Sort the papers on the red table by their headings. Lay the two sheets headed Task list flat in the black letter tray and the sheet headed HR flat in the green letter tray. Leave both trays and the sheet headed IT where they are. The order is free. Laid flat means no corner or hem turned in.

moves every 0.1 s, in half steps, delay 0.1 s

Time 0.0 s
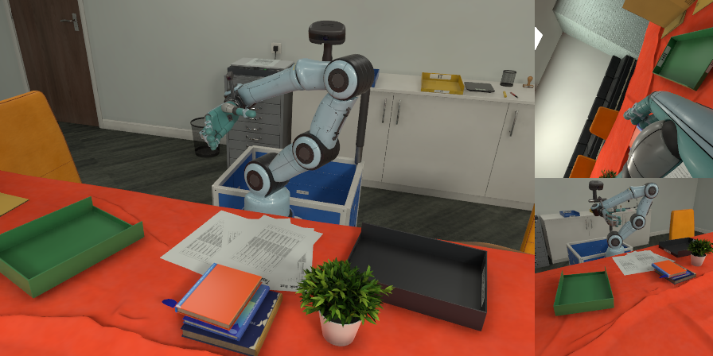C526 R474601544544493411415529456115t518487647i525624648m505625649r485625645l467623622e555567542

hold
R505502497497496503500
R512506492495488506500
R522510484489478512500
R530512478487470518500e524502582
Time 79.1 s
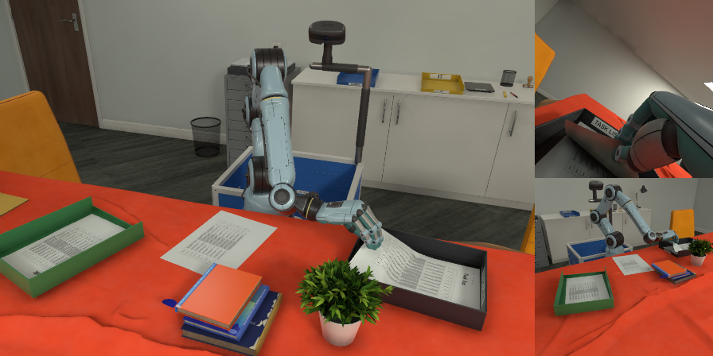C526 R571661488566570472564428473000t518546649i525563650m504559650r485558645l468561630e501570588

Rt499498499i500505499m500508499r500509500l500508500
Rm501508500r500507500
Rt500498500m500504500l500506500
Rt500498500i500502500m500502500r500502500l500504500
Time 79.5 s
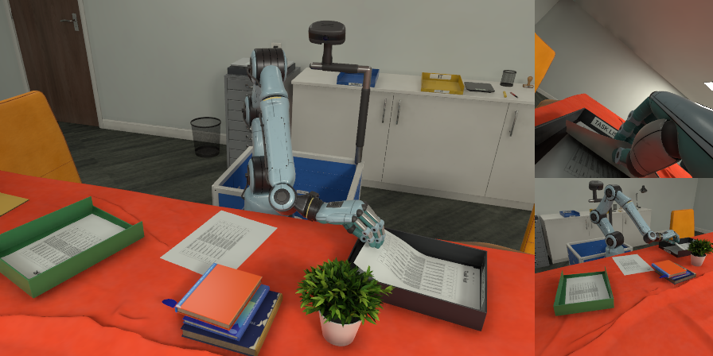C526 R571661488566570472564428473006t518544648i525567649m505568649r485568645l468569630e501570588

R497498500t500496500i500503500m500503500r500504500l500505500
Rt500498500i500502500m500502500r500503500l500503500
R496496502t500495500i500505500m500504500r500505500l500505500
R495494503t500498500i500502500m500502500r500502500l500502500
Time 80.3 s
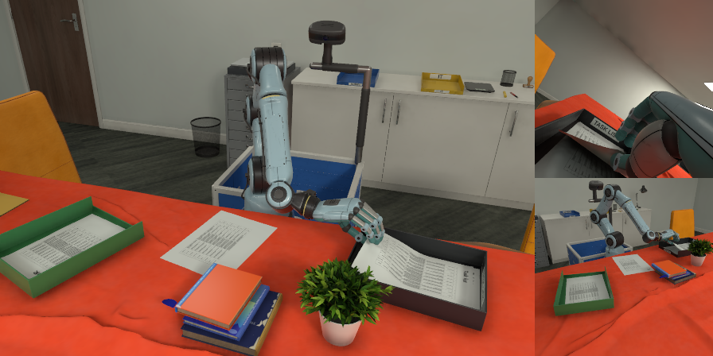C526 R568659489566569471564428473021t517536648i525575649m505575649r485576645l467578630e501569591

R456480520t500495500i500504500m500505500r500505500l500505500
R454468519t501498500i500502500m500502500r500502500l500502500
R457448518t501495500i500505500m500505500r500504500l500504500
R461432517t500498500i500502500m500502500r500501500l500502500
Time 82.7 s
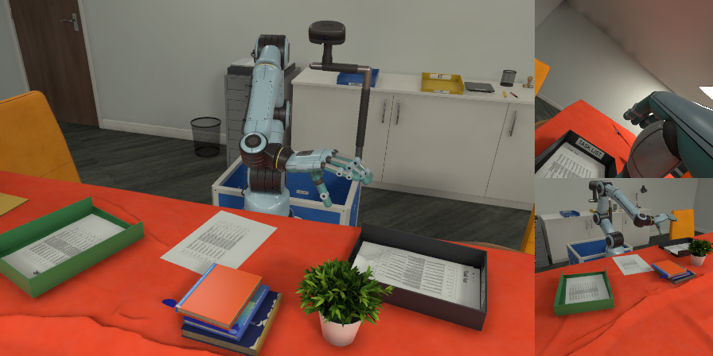C526 R551628496566570472564428473115t518488647i525624648m504624649r485626645l466623623e505564614

hold
hold
hold
hold
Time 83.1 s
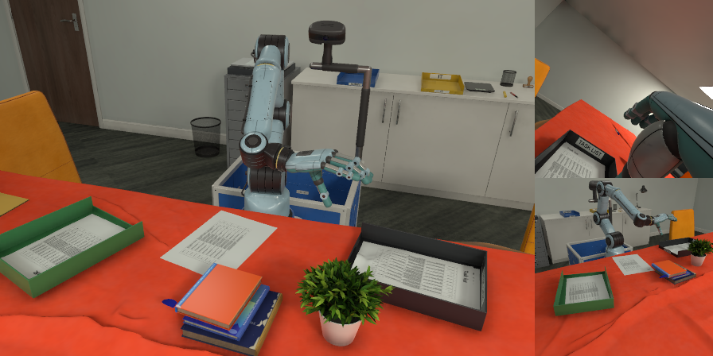C526 R551628496566570472564428473115t518487647i525625648m504624649r485626645l466623623e505564614

hold
hold
hold
hold
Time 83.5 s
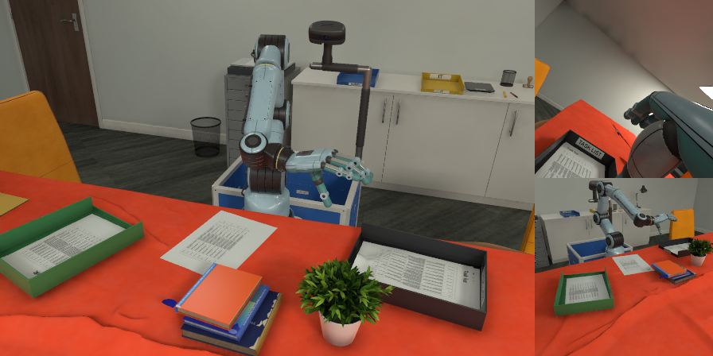C526 R551628496566570472564428473115t518487647i525625648m504624649r485626645l466623623e505564614

done
